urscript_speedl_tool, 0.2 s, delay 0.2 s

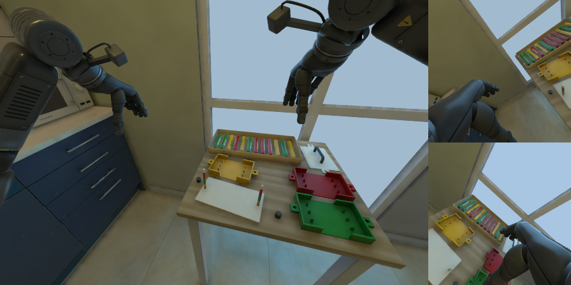R 195 137 363, 1 100 0, 16 0 99, 96, tips 15 -12 123, 21 106 124, 4 106 125, -13 107 122, -28 104 102. L -239 180 404, 1 100 0, -15 0 -99, 96, tips 15 12 123, 21 -106 124, 4 -106 125, -13 -107 122, -28 -104 102. Base. Head 9 24. Camera 1289, -1 54 84, 100 2 0

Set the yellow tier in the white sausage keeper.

speedl(in_tool([0.015, -0.016, -0.006, -0.01, -0.01, 0.00]), a=5) # right
rq_move(0) # right
set_thumb([0.000, 0.000, 0.000]) # right
set_index([0.000, 0.000, 0.000]) # right
set_middle([0.000, 0.000, 0.000]) # right
set_ring([0.000, 0.000, 0.000]) # right
set_little([0.000, 0.000, 0.000]) # right
speedl(in_tool([-0.013, 0.016, -0.004, 0.01, 0.01, 0.00]), a=5) # left
rq_move(0) # left
set_thumb([0.000, 0.000, 0.000]) # left
set_index([0.000, 0.000, 0.000]) # left
set_middle([0.000, 0.000, 0.000]) # left
set_ring([0.000, 0.000, 0.000]) # left
set_little([0.000, 0.000, 0.000]) # left
set_base([0.002, -0.001, 0.00])
set_head([0.00, 0.00])
